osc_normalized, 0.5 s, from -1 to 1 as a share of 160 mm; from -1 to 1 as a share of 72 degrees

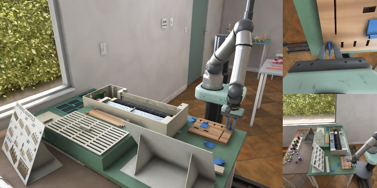R 398 230 29, -1 1 -100, 0 -100 -1, 26. Base. Camera 1522 414 688, -74 -54 -40, -58 82 -2

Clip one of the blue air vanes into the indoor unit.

[-0.002, -0.002, -0.010, 0.000, 0.000, 0.000, 1.00, 0.000, 0.000, 0.000]
